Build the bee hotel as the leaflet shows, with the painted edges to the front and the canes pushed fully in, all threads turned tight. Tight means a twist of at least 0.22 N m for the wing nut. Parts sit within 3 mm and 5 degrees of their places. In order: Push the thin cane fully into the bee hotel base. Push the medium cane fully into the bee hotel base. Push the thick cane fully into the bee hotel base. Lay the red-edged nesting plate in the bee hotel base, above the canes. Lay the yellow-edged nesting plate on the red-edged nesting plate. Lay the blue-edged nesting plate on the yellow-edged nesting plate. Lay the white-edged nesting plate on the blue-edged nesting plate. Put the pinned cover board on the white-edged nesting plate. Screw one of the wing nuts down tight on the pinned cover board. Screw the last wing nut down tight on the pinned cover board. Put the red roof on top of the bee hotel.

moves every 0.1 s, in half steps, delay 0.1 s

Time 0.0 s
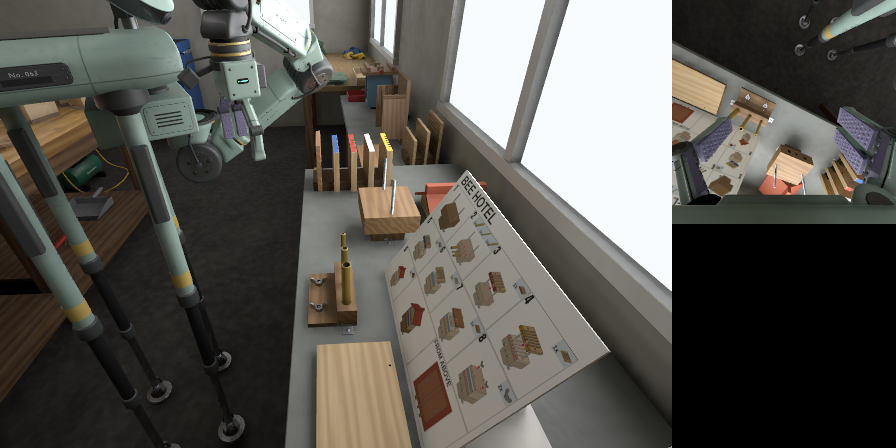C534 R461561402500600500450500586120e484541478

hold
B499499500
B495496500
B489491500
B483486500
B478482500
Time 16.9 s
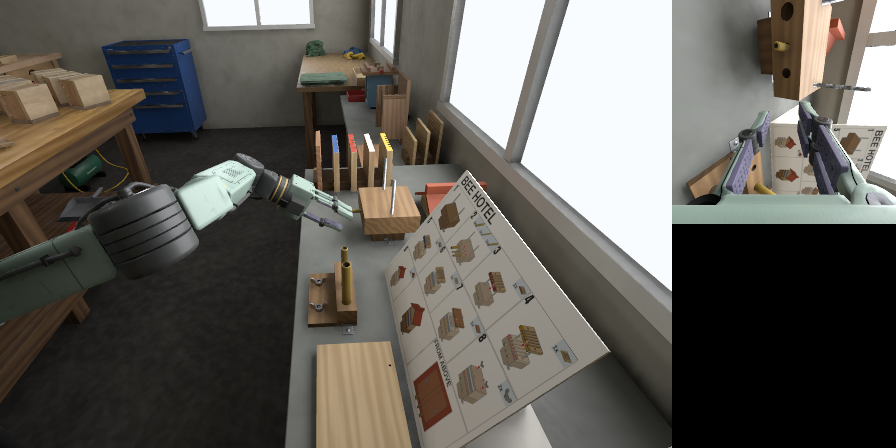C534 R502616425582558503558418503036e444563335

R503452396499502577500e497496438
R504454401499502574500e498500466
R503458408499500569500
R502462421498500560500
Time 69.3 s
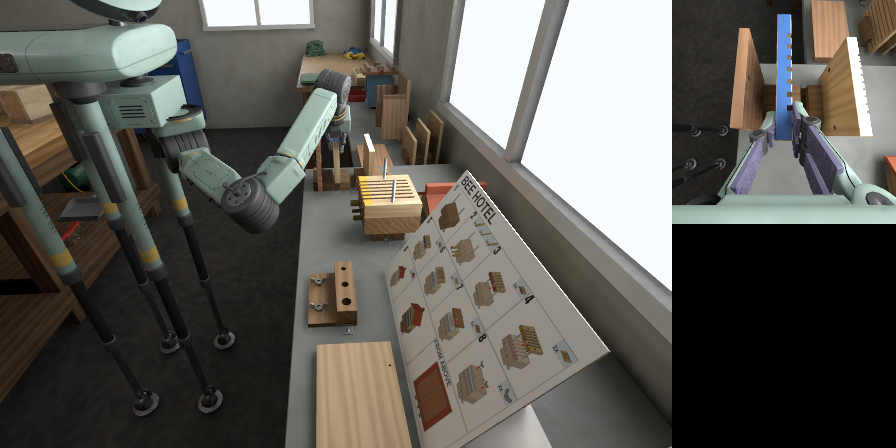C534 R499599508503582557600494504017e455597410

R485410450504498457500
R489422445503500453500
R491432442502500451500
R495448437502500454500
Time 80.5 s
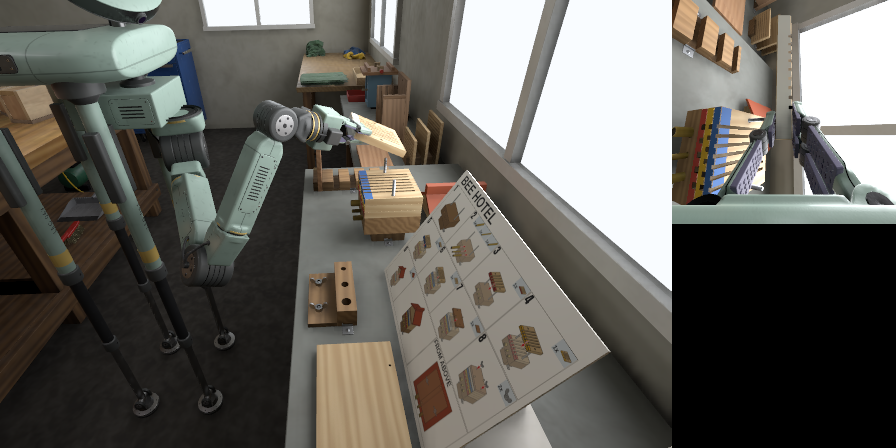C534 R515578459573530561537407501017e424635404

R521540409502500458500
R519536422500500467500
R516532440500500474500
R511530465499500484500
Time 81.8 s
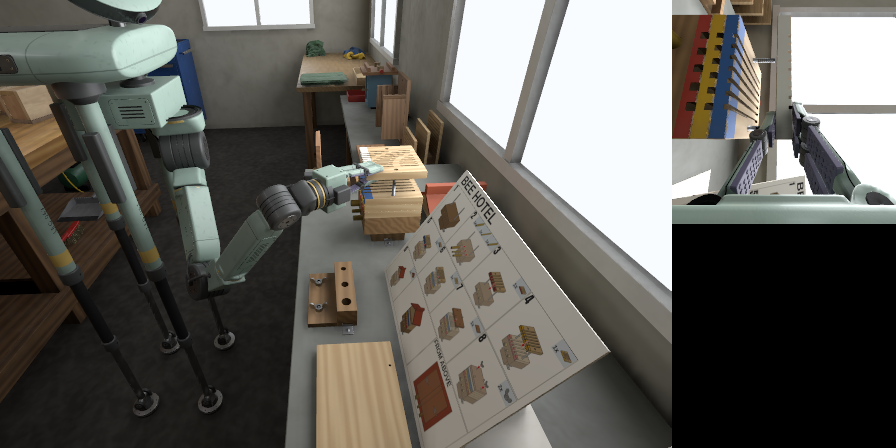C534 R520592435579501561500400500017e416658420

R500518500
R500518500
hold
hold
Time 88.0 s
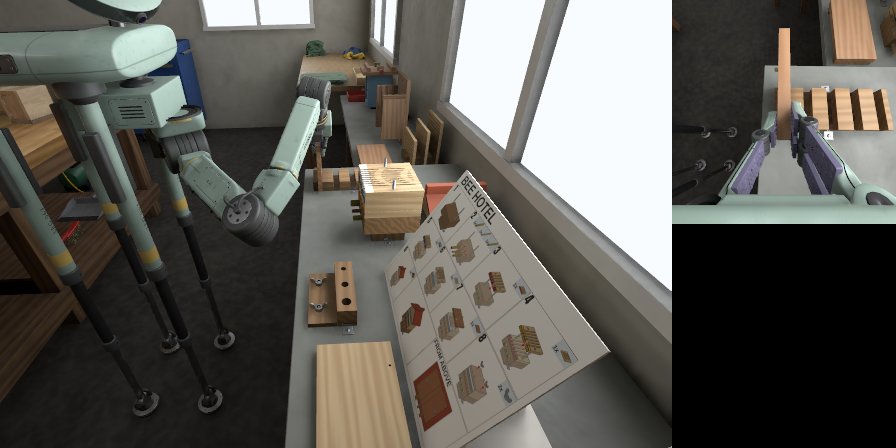C534 R486605512497582558600500505013e454606410

R500476500
R502452496500502500500
R511436484506508506500
R522430467514514515500
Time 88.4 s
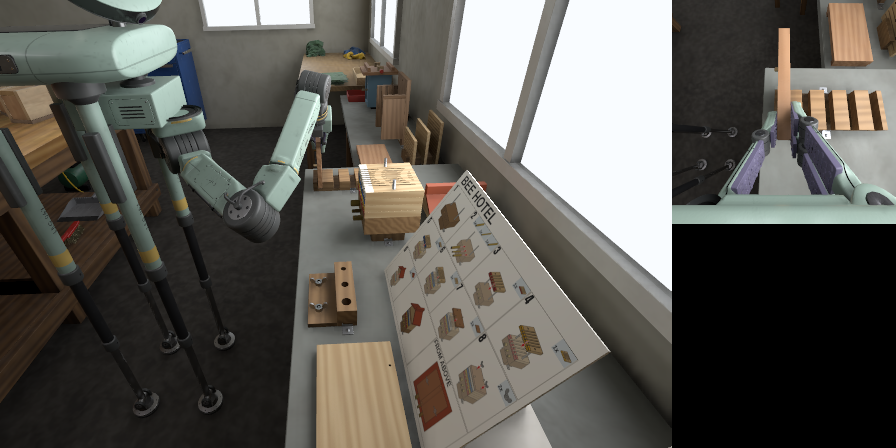C534 R486601511497582557600500505013e455602410

R535434450521520522500
R541440441526526526500
R540446437527528528500
R539450435528530530500
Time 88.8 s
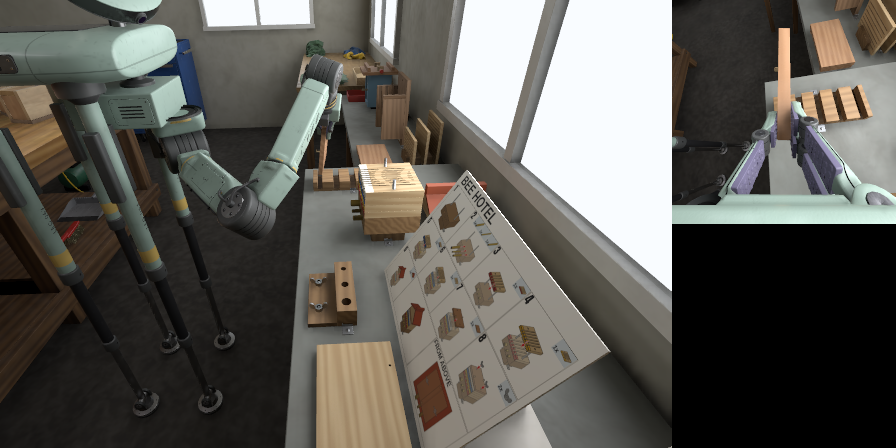C534 R493587502495573568599515492013e452601407

R538458433528530530500
R537466432528530530500
R534478434528528530500
R533486432530528528500
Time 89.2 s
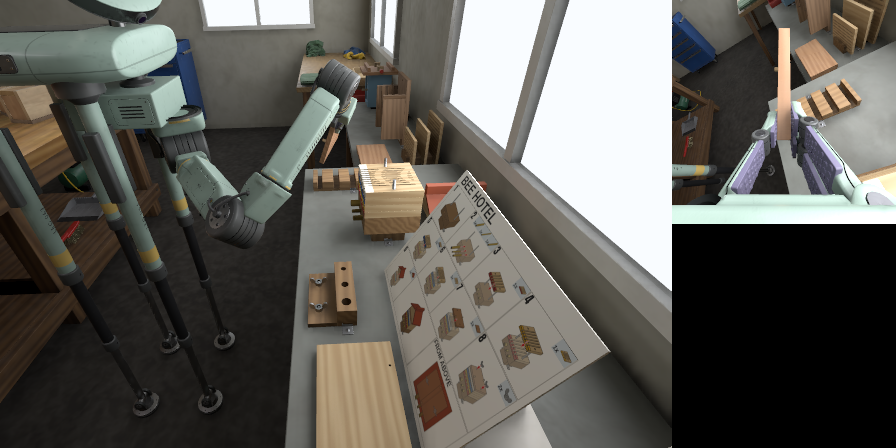C534 R501578488496557582589539477013e446604404

R531496433527528528500
R530502431528530530500
R527506434528530530500
R523506436528528530500
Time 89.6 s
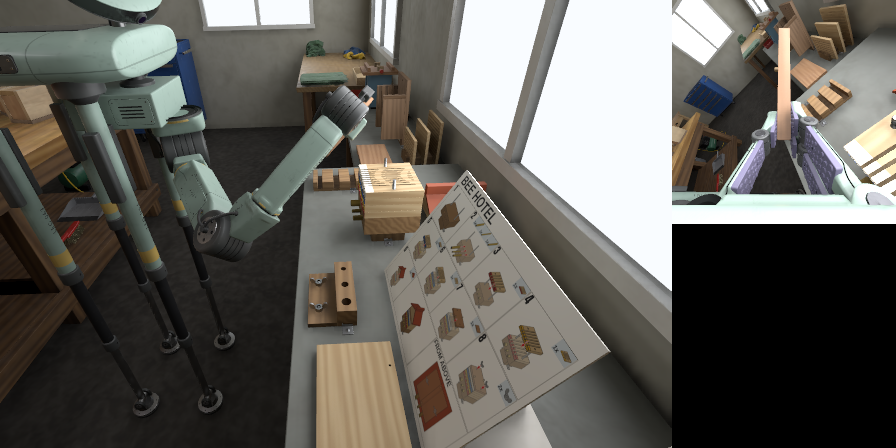C534 R508576474504539592572562470013e439612401

R522506437527528528500
R520510438527528528500
R518514439528528530500
R519518441528528530500
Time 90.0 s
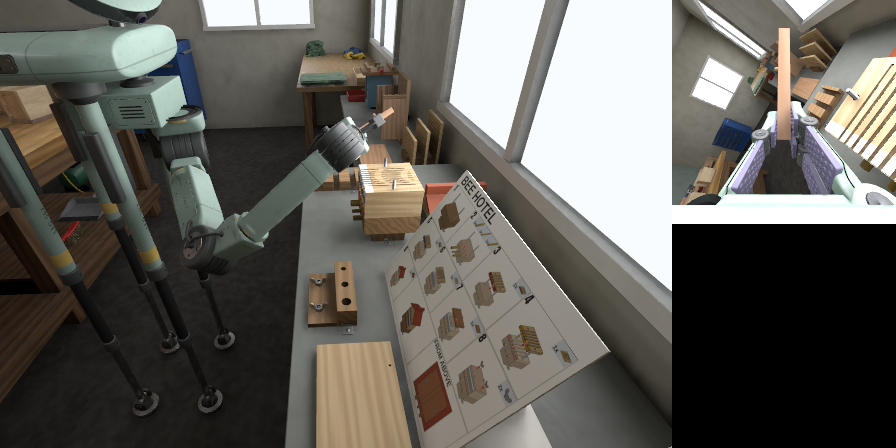C534 R513578460518523596550582471013e430620399

R519520441527528528500
R520522438528530530500
R521526439528530530500
R520528442527528528500
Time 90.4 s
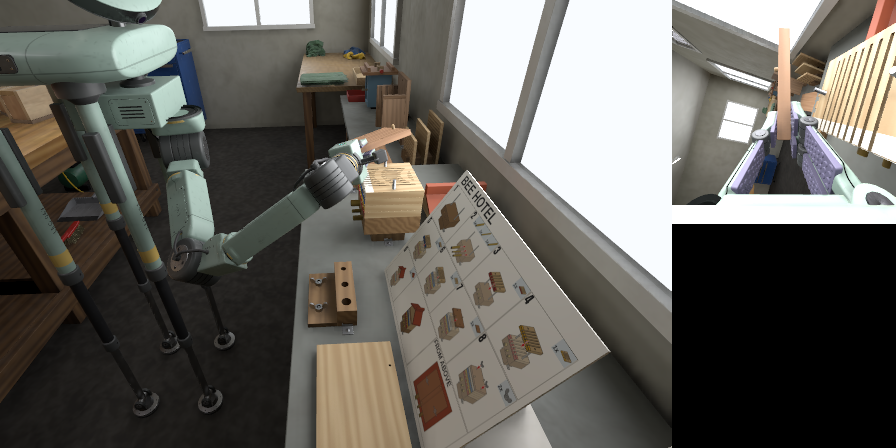C534 R517582447534509593525595481013e422627399

R519526448526526526500
R514524455524522523500
R510526470517516515500
R506524487507508507500
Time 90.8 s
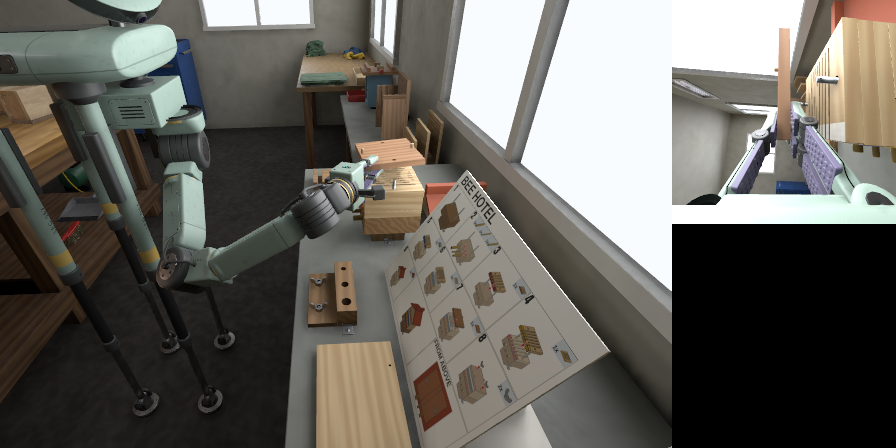C534 R521588436550501586503600497013e414633399

R502516496
hold
hold
hold
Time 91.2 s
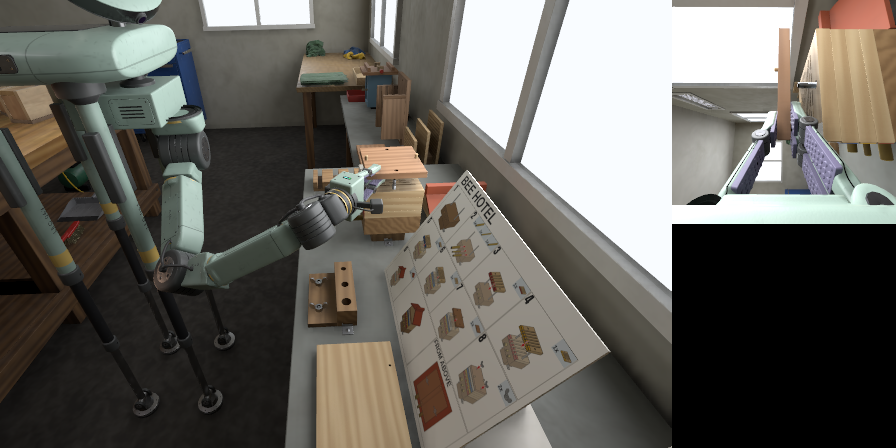C534 R522592434553500584500600500013e412635400

R498502501
R497504499
R497510499
R500516500
R500518500
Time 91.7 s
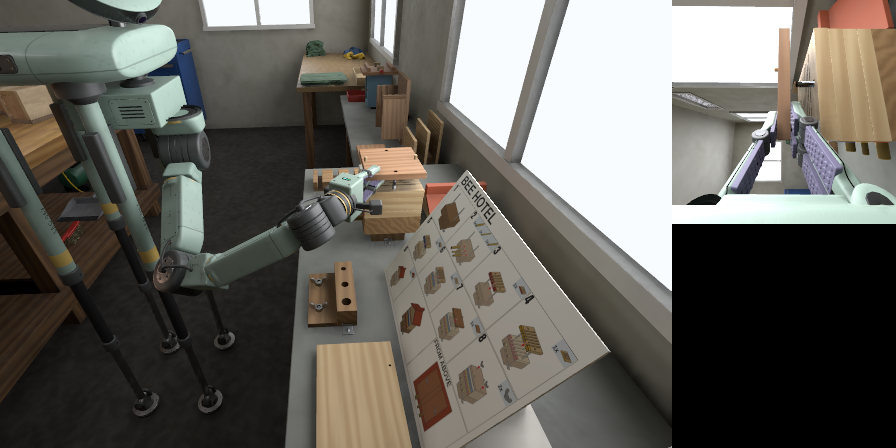C534 R522593434553500585500600500013e412636400

R500518500
R500510500497500502500
R500502500492500505500
R500498500492500505500
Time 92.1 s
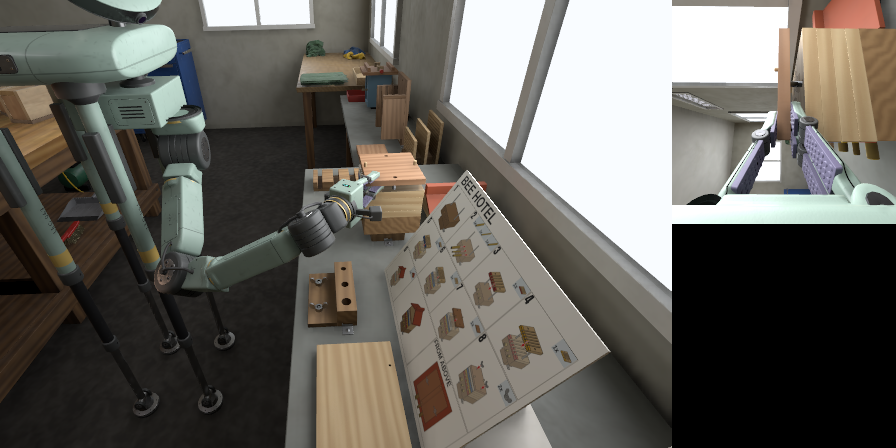C534 R522596434553501585499600499013e411637401

R500498500493500504500
R500498500
hold
hold
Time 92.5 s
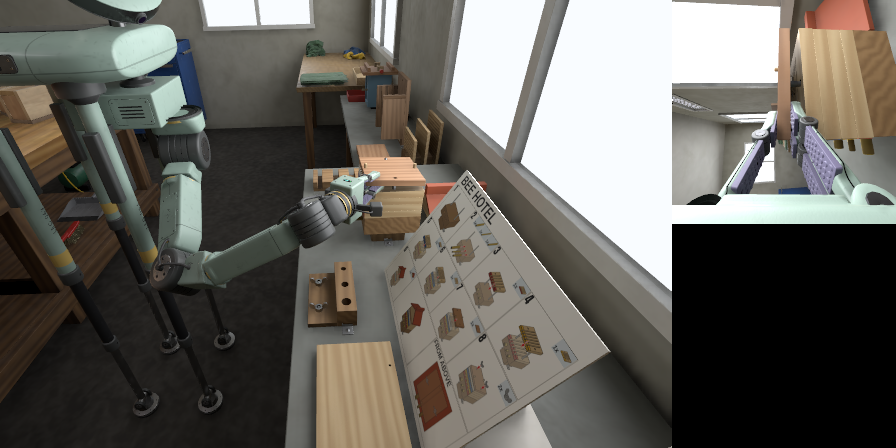C534 R522596434553508584496600493013e411633399

R500500500500500500510
R500500500500500500506
hold
hold
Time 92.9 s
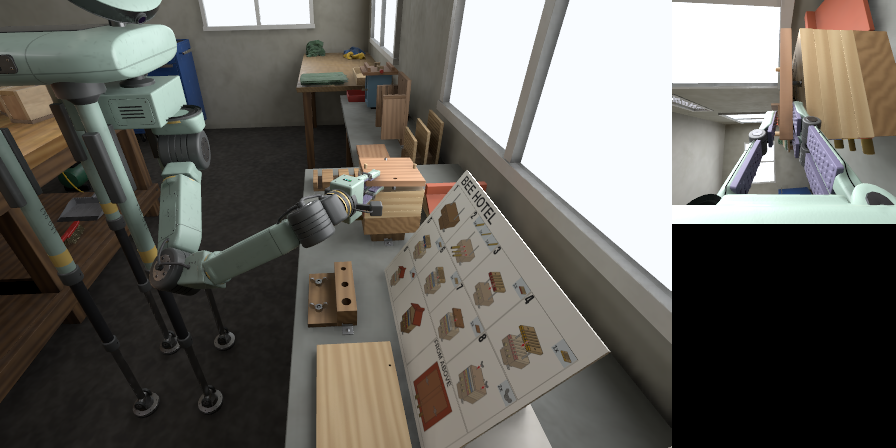C534 R522596434553508584496600493019e411633399

R494502490
R483502473
R467502452496500500513
R456504438489498502500
